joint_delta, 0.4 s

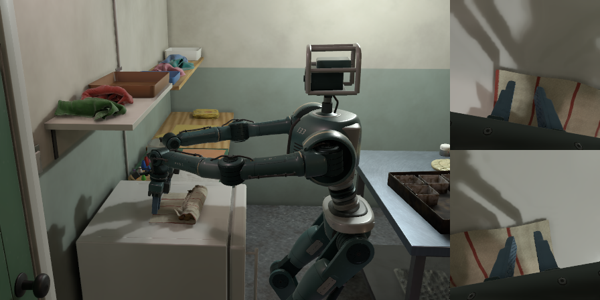R joints 82 3 -79 36 72 -83 32, 648 -77 38, 13 1 -99, 2 -100 0, 28. L joints 83 8 -83 40 77 -82 32, 651 112 41, 13 0 -99, 0 -100 0, 30. Torso joints 366. Base. Camera 280 1583 773, 7 -95 -32, -100 -8 0

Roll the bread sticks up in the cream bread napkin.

R485492497482479549496500 L484495495491477546501497 B500500500
